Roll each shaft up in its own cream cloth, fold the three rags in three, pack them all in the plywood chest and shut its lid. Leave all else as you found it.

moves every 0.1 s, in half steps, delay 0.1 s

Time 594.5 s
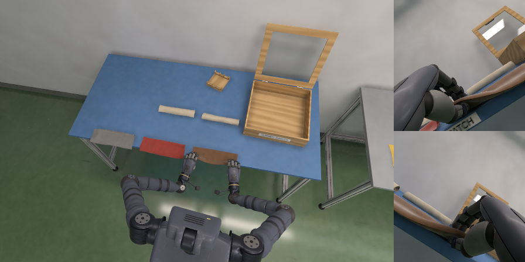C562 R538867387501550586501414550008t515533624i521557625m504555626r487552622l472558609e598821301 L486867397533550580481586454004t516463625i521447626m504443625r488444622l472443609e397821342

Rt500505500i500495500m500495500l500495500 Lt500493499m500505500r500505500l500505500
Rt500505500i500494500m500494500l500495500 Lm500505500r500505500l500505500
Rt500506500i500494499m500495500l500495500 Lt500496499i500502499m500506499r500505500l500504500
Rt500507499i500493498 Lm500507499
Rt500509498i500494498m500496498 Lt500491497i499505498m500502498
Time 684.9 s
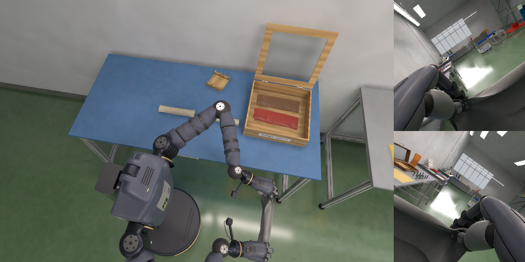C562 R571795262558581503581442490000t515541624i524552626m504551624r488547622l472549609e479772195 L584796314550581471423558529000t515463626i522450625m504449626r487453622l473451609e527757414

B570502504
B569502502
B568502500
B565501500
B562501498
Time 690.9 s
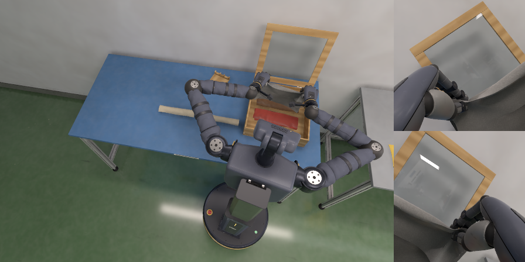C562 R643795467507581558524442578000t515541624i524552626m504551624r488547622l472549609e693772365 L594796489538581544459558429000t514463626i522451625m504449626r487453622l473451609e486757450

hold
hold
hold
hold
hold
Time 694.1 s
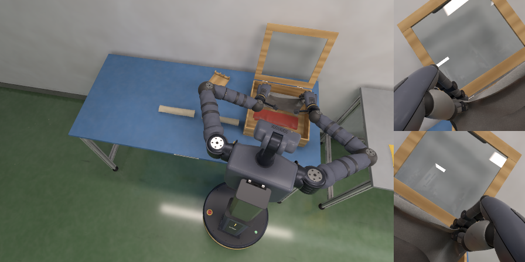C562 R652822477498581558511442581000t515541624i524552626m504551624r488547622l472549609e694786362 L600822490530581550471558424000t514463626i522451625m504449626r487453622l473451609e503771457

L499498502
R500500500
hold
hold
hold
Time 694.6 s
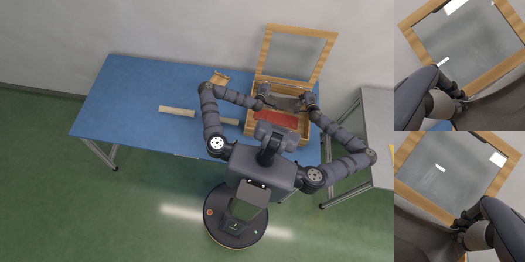C562 R652822477498581558511442581000t515541624i524552626m504551624r488547622l472549609e694787362 L600822490530581550471558424000t514463626i522451625m504449626r487453622l473451609e502771457

hold
hold
R503506512 L503506512
R506512525 L507514523
R508516529 L508518529
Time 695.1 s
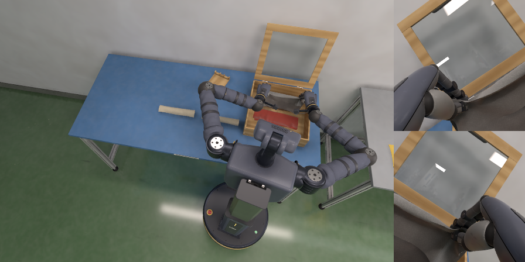C562 R652823479498581558511442581000t515541624i524552626m504551624r488547622l472549609e693787364 L601823492530581550471558424000t514463626i522451625m504449626r487453622l473451609e503772457

R508516529 L508518529
R508518526 L508518526
R506520522 L506520522
R507524521e491508515 L506522522e510508497
R507524523 L506522522e512508501
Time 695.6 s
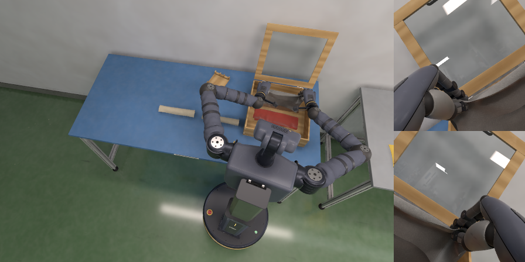C562 R654828486498581558511442581000t515541624i524552626m504551624r488547622l472549609e691790369 L603828499530581550471558424000t514463626i522450625m504449626r487453622l473451609e505775457

R507522523 L507522523e512510501
R506522522 L506524522
R506522522 L506524522
R506522522 L506522522
R506522522 L506522522
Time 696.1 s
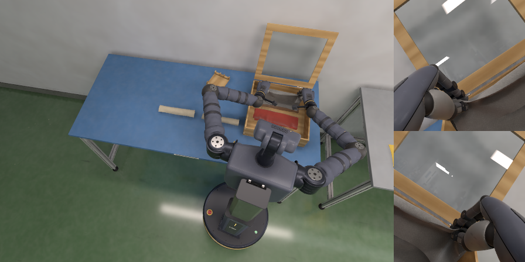C562 R656835493498581558511442581000t515541624i524552626m504551624r488547622l472549609e687794374 L604835506530581550471558424000t514463626i522450625m504449626r487453622l473451609e508779457

R506524522 L506522522
R506524522 L506522522
R506522522 L506524522
R506524522 L506524522e516514499
R507522523 L506522522e516510499
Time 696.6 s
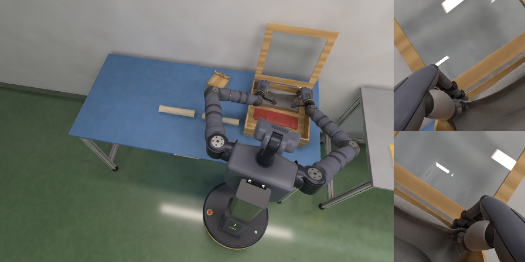C562 R657841499498581558511442581000t515541624i524552626m504551624r488547622l472549609e683799379 L606841512530581550471558424000t514463626i522450625m504449626r487453622l473451609e512784457

R507522523 L506522522e518512499
R505522519 L506520522
R504514511 L503512512
R500504503 L500504503
hold
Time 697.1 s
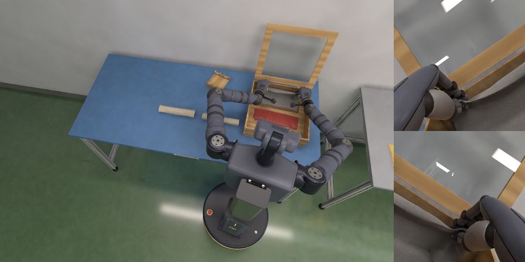C562 R659847504498581558511442581000t515541624i524552626m504551624r488547622l472549609e679802382 L607846517530581550471558424000t514463626i522450625m504449626r487453622l473451609e515786457

hold
hold
L500500500
hold
L501500498
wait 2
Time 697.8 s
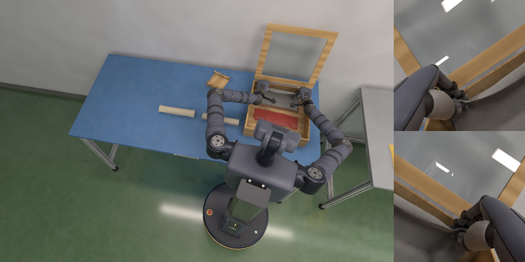C562 R659846504498581558511442581000t515541624i524552626m504551624r488547622l472549609e679802382 L607846517530581550471558424000t514463626i522450625m504449626r487453622l473451609e515786457

hold
hold
R502510501 L500512500
R502522501497498500500 L500524500497500500500
R498528496493498502500 L500528497493500502500
R498524493492500501500 L498524493492500501500
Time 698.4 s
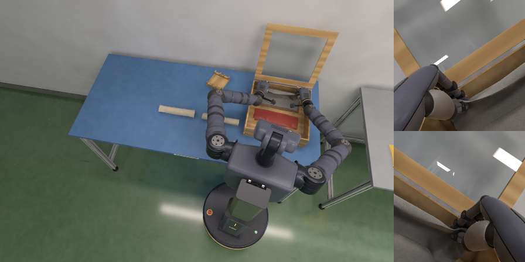C562 R659850504497583556511444582000t515541624i524552626m504551624r488547622l472549609e678803382 L607850517529583548470556422000t514463626i522450625m504449626r487453622l473451609e516788457

R496524489492500501500 L496524489492500501500
R495522486490500503500 L495522486490500503500
R494520482490500503500 L495520484492500504500e502494501
R493516479490500503500 L493518479492500504500
R494516478490500503500e509484495 L494514478490500503500
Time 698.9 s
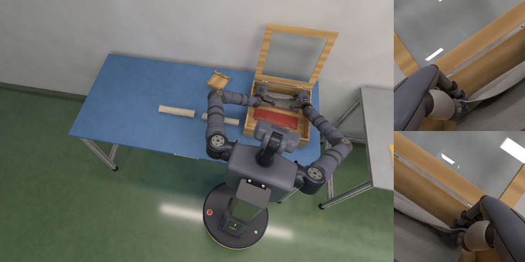C562 R657857499495587549512452587000t515541624i524552626m504551624r488547622l472549609e679801382 L606856512527587541469549418000t514463626i522450625m504449626r487453622l473451609e516789457

R494514478493500502500e508484496 L494514478490500503500
R494514478493500502500e508488493 L493514477492500501500
R493512477492500501500 L493514477493500502500
R494510475492500501500 L493512477493500502500
R492508474493500502500 L492508474493500502500
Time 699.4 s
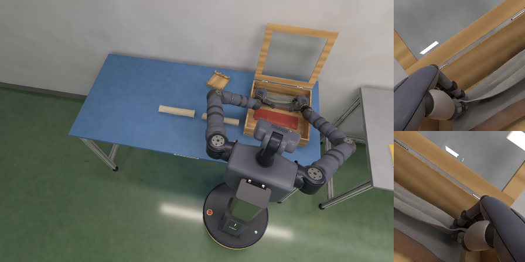C562 R656860493494590542513459590000t515541624i524552626m504551624r488547622l472549609e682798380 L604860506526590534469542415000t514463625i522450625m504449626r487453622l473451609e514789457

R492508474495500504500 L492506474494500501500
R493506477496500502500 L493506477496500502500
R497504485497500500500 L497504485496500502500
L499500494
hold
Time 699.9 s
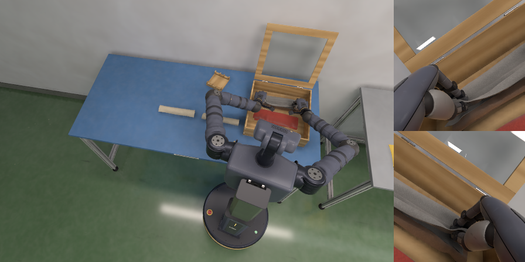C562 R655862488493592540514462591000t515541624i524552626m504551624r488547622l472549609e684797378 L603862501525592531468538413000t514463625i522450625m504449626r487453622l473451609e512789457

hold
L500500500
Rt502516494i496488496l500501500 Lt503477492
R500496497t501508496i497496498m500503500r499506501l498506501 L500498497t502486495i499501499m500500498r499494501l499495501
R498494496t501492499i499510500m500513501r499514501l498517501 L498494496t501504499i499488502m499488500r499483501l498486501
Rt501481500i500521500m500521501r500524501l500523500 Lt501516499i500479501m500484500r500476500l498476500
Rt502479501i500522499r500518500 Lt501519499i500477499m500480499r500480500l500481500
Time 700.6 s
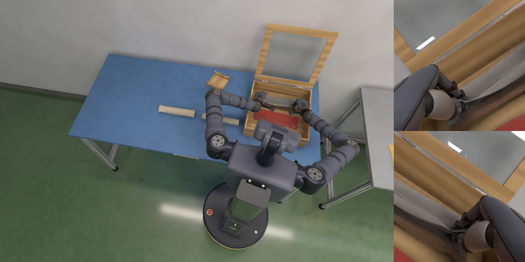C562 R654861488493592540514462591003t514538623i521555626m504558625r487556622l470559610e684797377 L603861500525592531468538413003t515463625i521447626m504442626r486442623l471443610e512788457

Rt500485501m500511500r501509499 L500500500i500484498m500487499r501489499l501490499
Ri500505499r500506499l501506499 Lt500506499r501495499l502494499
Rt500499500i500501500 Lt500501500i500498500m500499500l501496499
Lr500499500
hold
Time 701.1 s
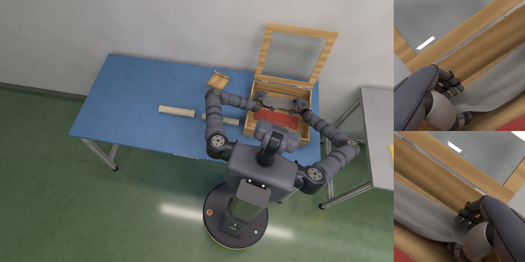C562 R654861488493592540514462591039t515520624i521574625m503573625r487574622l472576609e684797377 L603861500525592531468538413038t515480624i521427626m504427625r488426622l473425609e512788457

hold
hold
R494492478 L494494478e492492501
R489484459 L489486459e489488501
R489474456501500498500 L487472455503500500500e482488501
R489464461503500500500 L488462463506500499500e482484501
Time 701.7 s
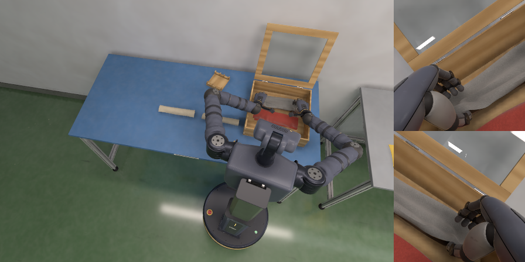C562 R653858481493591540513461591038t515520624i521574625m503573625r487574622l472576609e688795372 L601858494525591532468539413038t515480624i521427626m504427625r487426622l473424609e509786457

R492458474506500499500 L492458474507500498500e489480501
R495454484508500499500 L495454484507500498500
R495452486510500497500e513482480 L497452488508500499500
R497448488510500497500 L497448488510500497500
R495448486508500496500 L495448484510500497500
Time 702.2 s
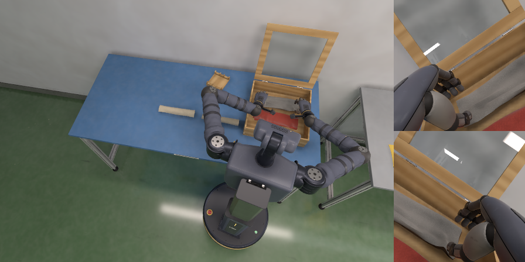C562 R652845476495588547513454588038t515520624i521574625m503573625r487574622l472576609e692791366 L600845489527588539469546417038t515480624i521427626m504427625r487426622l473424609e506781457

R495450484508500496500 L495450484510500497500
R495450484508498499500 L495450484510500497500e492476501
R495452484508498499500e504490488 L496452482507500498500e493472499
R495452481508500499500e510486480 L496452482507500498500e493476502
R495452481508500499500 L494452482508500499500e494480498
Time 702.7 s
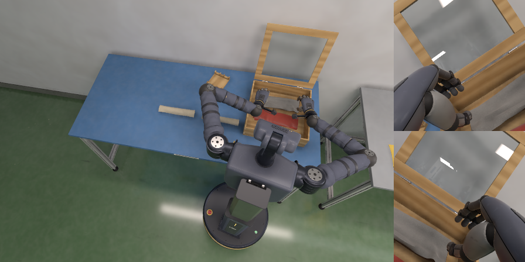C562 R650831471496584554512447584038t515520624i521574625m503573625r487574622l472576609e695787360 L599831484529584546470553421038t515480624i521427626m504427625r487426622l473424609e503775457

R496450482508500496500 L494450482510500497500e491478498
R494454482507500498500 L495454484507500498500
R496472489506500499500 L499472489504500498500
hold
R502502501
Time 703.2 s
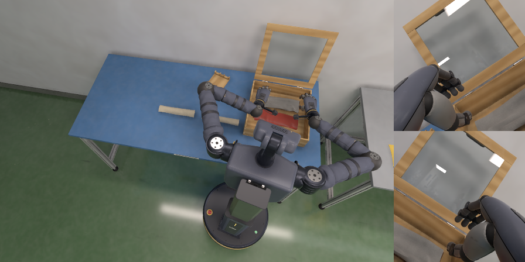C562 R649822468498581559511442581038t515520624i521574625m503573625r487574622l472576609e697785356 L598822481530581550471558424038t515480624i521427626m504427625r487426622l473424609e502771456

hold
hold
hold
hold
R500500497
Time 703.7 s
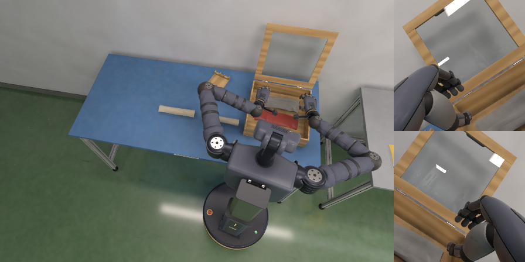C562 R650822468498581559511442581038t515520624i521574625m503573625r487574622l472576609e697785356 L598822481530581550471558424038t515480624i521427626m504427625r487426622l473424609e502771456

hold
hold
hold
R527494485497506498500 L469504504492498507500t500508500i500492500m500491500r500492500l500494500
R555490472492510497500 L438510508486496512500t500517500i500483500m500483500r500485500l500484499e446482488
R564488464491512495500 L427510506483494512500r500485500l500484499
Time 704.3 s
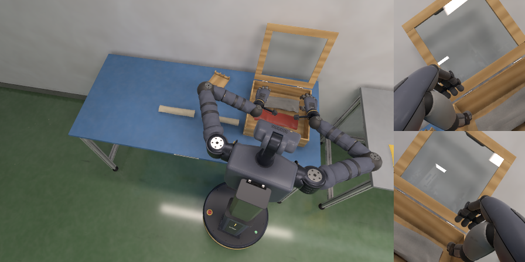C562 R654821466500582557513443581038t515520624i521574625m503573625r487574622l472576609e698783352 L594823482527584547470554421046t515483624i521423626m504422625r487422622l472421609e496769455

R562486462491512495500e509470459 L426512504482494514500
R563488465491512495500 L428512508482494514500m500497500
R563490465491512495500 L430514509483494512500e440488479
R562492462491514495500 L428516508485494513500r500499500e444488477
R560492458491514498500 L428516502483494512500e444492474
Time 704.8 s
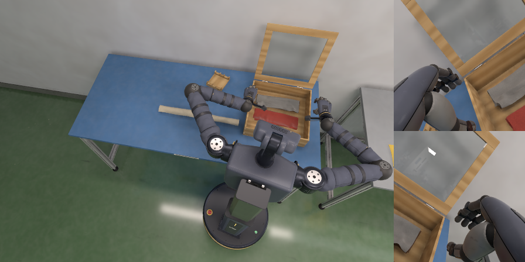C562 R672818456510586550520449584038t515520624i521574625m503573625r487574622l472576609e700777340 L573827483514593534470537412072t515497624i521410626m504410625r487410622l472407608e480766449

R557492456492514501500 L431522494483496509500e441500472
R557492453493514502500 L433524488484496508500
R557494453493514502500 L433528486485496506500
R558492454493514502500 L433528486484496505500
R557492453493514502500 L433528486484496505500
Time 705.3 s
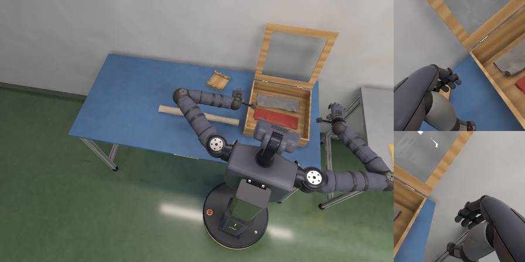C562 R688817444515590542532455584038t515520624i521574625m503573625r487574622l472576609e701776326 L554834479506598519471521407072t515497624i521410626m504410625r487409622l472407608e464768440

R557494453493514502500 L434528484484496505500
R555496452493514502500 L434528484484496505500
R554498451495516504500 L435530485485496506500
R553498448495518504500 L446540481485496506500
R552498447495516504500 L458552475486496505500
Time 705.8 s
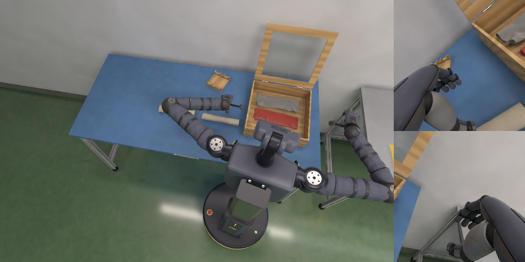C562 R704816430518592534545461581038t515520624i521574625m503573625r487574622l472576609e699777313 L536842474502600505474505404072t515497624i521410626m504410625r487409622l472407608e452773429

R552500447493516502500 L468558473488496503500
R548502451493516502500 L474556472489498504500
R531500471 L484536482493498502500
hold
R500500500500502500500
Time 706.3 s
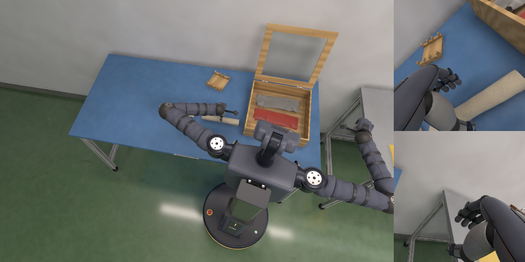C562 R715816419520594528554466577038t515520624i521574625m503573625r487574622l472576609e697777305 L529854467499600495476495403072t515497624i521410626m504410625r487409622l472407608e450776427

hold
hold
L497516498
Re498500499 L495532496503500500500e500518500
L494538498
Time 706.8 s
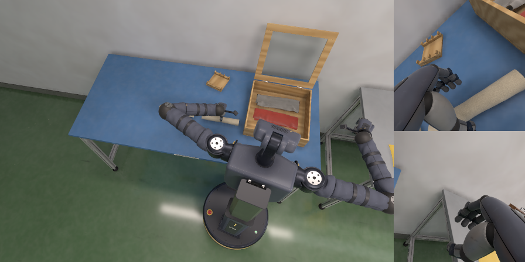C562 R715816419520594528555466576038t515520624i521574625m503573625r487574622l472576609e697777306 L529857467499600496476495403072t515497624i521410626m504410625r487409622l472407608e450778427

L494538498506500499500
L497538498
L500536497504500498500
L498522499504500498500
hold
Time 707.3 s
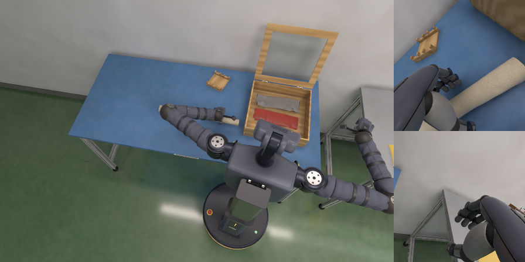C562 R715816419520594528555466576038t515520624i521574625m503573625r487574622l472576609e697777306 L528866467500600499476499403072t515497624i521410626m504410625r487409622l472407608e451781428

L500500500
hold
Lt500495500i500504500m500504500r500504500l500502501
Lt500494500m500505500l500503501
Lt500494500i500504500m500505500r500504500l500504501
Lt500495500i500505500m500505500r500505500l500506501
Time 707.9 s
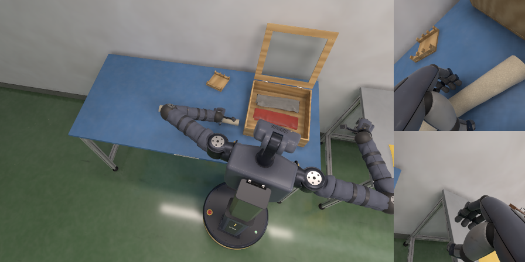C562 R715816419520594528555466576038t515520624i521574625m503573625r487574622l472576609e697777306 L528867467500600500476500403064t515492624i521413626m504414625r487413622l472410609e451781428

Lt500495500m500505500l500505500
Lt500495500i500505500m500505500r500505500l500505500
Lt500496500i500505500m500505500r500505500l500504500
Lt500496500i500505500m500505500r500505500l500505500
Lt500496500i500505500m500505500r500505500l500505500
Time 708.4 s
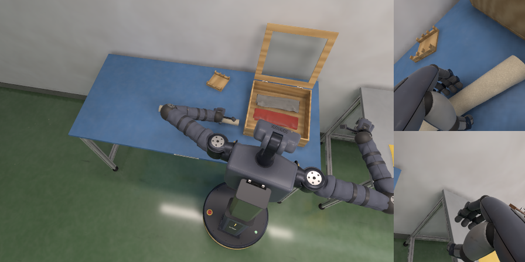C562 R715816419520594528555466576038t515520624i521574625m503573625r487574622l472576609e697777306 L528867467500600500476500403050t515486624i521420626m504421625r487420622l473418609e451781428

Lt500496500i500505500m500505500r500505500l500504500
Lt500496500i500505500m500505500r500505500l500505500
Lt500496500i500505500m500505500r500506500l500505500
Lt500496500i500506500m500505500r500506500l500504500
Lt500496500i500506500m500505500r500506500l500505500
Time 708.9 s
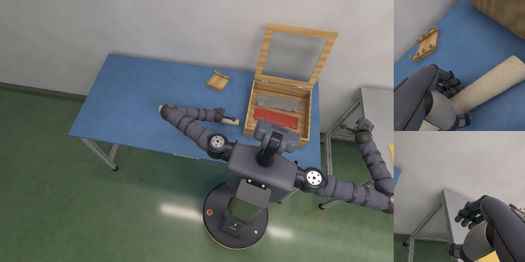C562 R715816419520594528555466576038t515520624i521574625m503573625r487574622l472576609e697777306 L528867467500600500476500403037t515480624i521428626m504428625r487428622l473426609e451781428

Lt500496500i500506500m500505500r500506500l500505500
Lt500496500i500506500m500506500r500506500l500505500
Lt500495500i500507500m500506500r500506500l500505500
Lt500498499i500508499m500507499r500507499l500505500
Lt499498499i500509499m500507499r500507499l500505500
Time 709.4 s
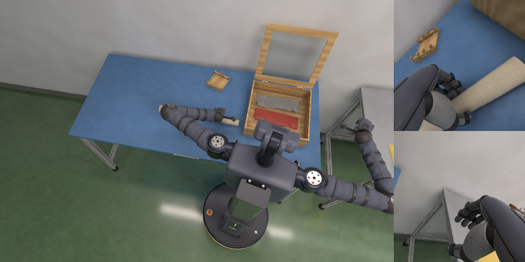C562 R715816419520594528555466576038t515520624i521574625m503573625r487574622l472576609e697777306 L528867467500600500476501403032t516481625i521433626m504433626r487435622l472433609e451781428

Li500504499m500507499r500507499l500505500
Lt499496499m500507499r500506499l500505500
Lt500496500m500507499r501506499l500506500
Lt500495500i500503499m500502499
Lt500486498i500506498m500503498
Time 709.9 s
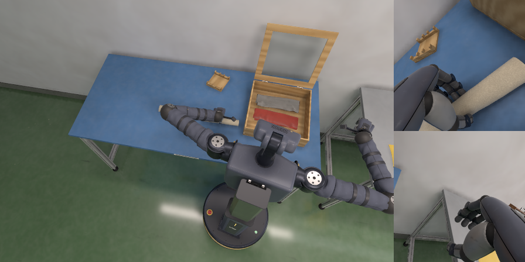C562 R715816419520594528555466576038t515520624i521574625m503573625r487574622l472576609e697777306 L528867467500600500476500403033t516486625i521437626m504439626r487441622l472441609e451781428

Lt500478496i499510497m500505497
Lt501473494i499512496m501507497
hold
hold
hold
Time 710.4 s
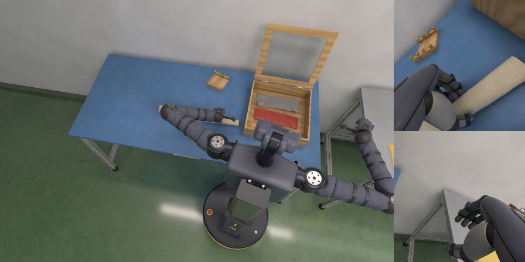C562 R715816419520594528555466576038t515520624i521574625m503573625r487574622l472576609e697777306 L528867467500600500476500403031t516484625i521437625m504439626r487441622l472443609e451781428

Li500513496l500501500
Lt500474494m500508497
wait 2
Li499514496
L500498500
L500488500l500501500
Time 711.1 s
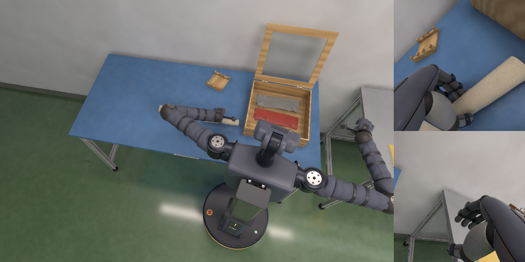C562 R715816419520594528555466576038t515520624i521574625m503573625r487574622l472576609e697777306 L528866467500600500476500403031t516484625i522437626m504438626r487441622l472444609e451781428

L500478503t500473495m500509497
L501476506i499514496r500504498
L501476506t501478495i499513496m500508498r500502499l500502500
L502478504t501487496i499509498m500506499l500504500
L501476506t501490497i499508498m500505499l500504500
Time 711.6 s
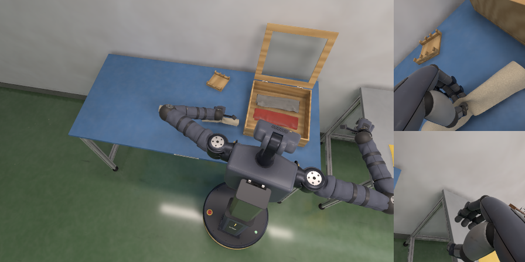C562 R715816419520594528555466576038t515520624i521574625m503573625r487574622l472576609e697777306 L528861467500600500476500403000t516463622i521447624m504447624r488446621l472446609e450780426

L501474506i499509497l500504500
L502476504t501489497i500510497m501504499l501503500
L502476504m501505499
L501484506t502488496i500511496
L500492503t501487496i499512496m500506499
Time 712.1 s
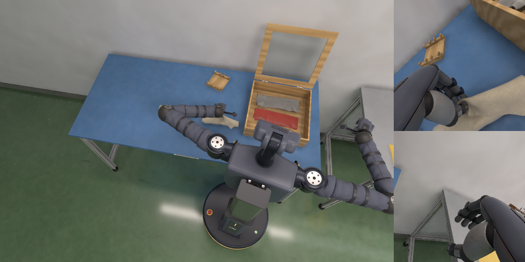C562 R715816419520594528555466576038t515520624i521574625m503573625r487574622l472576609e697777306 L529855469500600500476500403000t516462622i521449625m505451624r488446621l473451609e448779425

Lt501486495
Li498512496
Lt501484494i497512495m500506497
hold
Lt502483494i499513495m501506498
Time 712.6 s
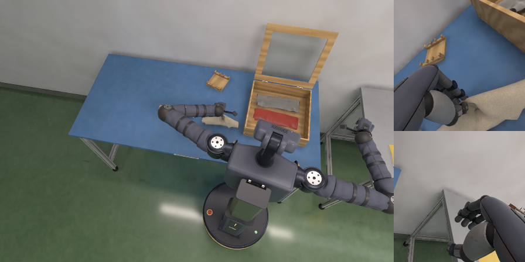C562 R715816419520594528555466576038t515520624i521574625m503573625r487574622l472576609e697777306 L529854469500600500476500403000t515464623i520450625m504453625r488446621l473451609e448779425

hold
hold
Lt501482494i495511495m500506497
hold
hold
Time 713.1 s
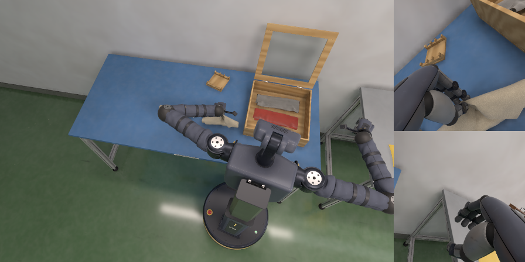C562 R715816419520594528555466576038t515520624i521574625m503573625r487574622l472576609e697777306 L529854469500600500476500403000t516463623i525453625m505453626r488446621l473451609e448779425

Lt502482493i498513494
Li499514494
hold
hold
hold
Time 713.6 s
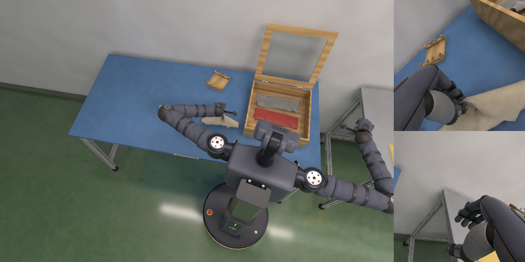C562 R715816419520594528555466576038t515520624i521574625m503573625r487574622l472576609e697777306 L529854469500600500476500403000t514463624i517450625m504453626r488446621l473451609e448779425

hold
hold
hold
hold
hold
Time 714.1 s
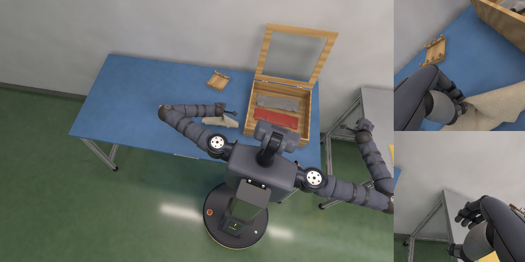C562 R715816419520594528555466576038t515520624i521574625m503573625r487574622l472576609e697777306 L529854469500600500476500403000t514463624i517450625m504453626r488446621l473451609e448779425

hold
hold
L498500499
L496500489499500502500
L493500479
L492500474497500500500
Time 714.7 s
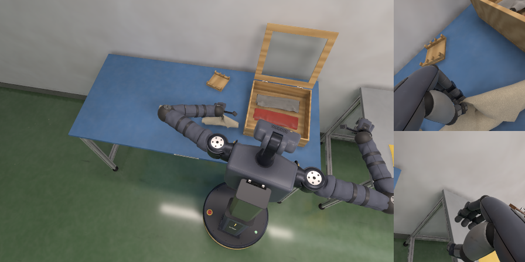C562 R715816419520594528555466576038t515520624i521574625m503573625r487574622l472576609e697777306 L528854468500600500476500403000t514463624i517450625m504453626r488446621l473451609e448779424

L492502474494498501500
L491506475
L493508477496498502500
L493512477493498502500
L493514479
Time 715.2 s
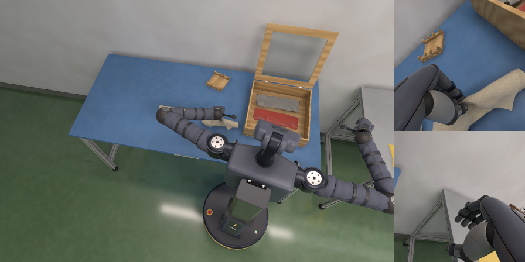C562 R715816419520594528555466576038t515520624i521574625m503573625r487574622l472576609e697777306 L526855461499600496478496403000t514463624i517450625m504453626r488446621l473451609e446779421

L494516482494500501500
L495518484494500501500
L495522486496500502500
L496522489
L498514493
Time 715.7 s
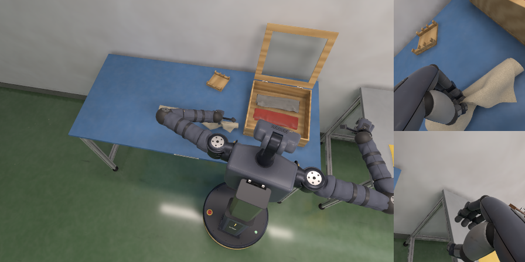C562 R715816419520594528555466576038t515520624i521574625m503573625r487574622l472576609e697777306 L525861456498600491478491403000t514463624i517450625m504453626r488446621l473451609e446780421

L500506497
hold
hold
L500498497
L498496493t503487496i503509497m500501498r500498500l499497500
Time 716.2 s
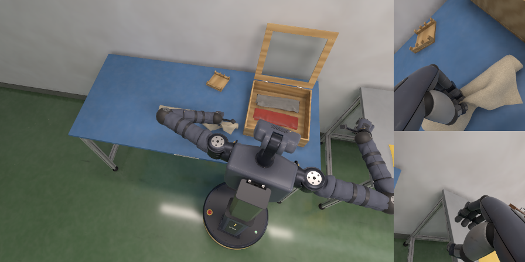C562 R715816419520594528555466576038t515520624i521574625m503573625r487574622l472576609e697777306 L525862455498600491478491403000t514463624i517450625m504453626r488446621l473451609e446781421

Lt502497499i503497500m500491500r500494501l499491500
Lt501504501i502488501m500490499r500492501l498487500
Lt500506501i501492499m500487500l500490500
Lt500507501i501488498m500491500l500493500
Lt500503500i502487498l501496500
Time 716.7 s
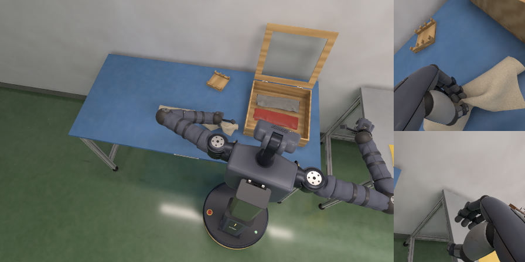C562 R715816419520594528555466576038t515520624i521574625m503573625r487574622l472576609e697777306 L524861454498600492478491403012t515468624i521442625m504440625r488438622l472438609e446781421

Li501493500
Li500499502
Lt500497500i499496502r500501500l500501500
Lt501491498i499499500m500501500r500502500l500502500
Lt501485496i500503498m500504499l500503500
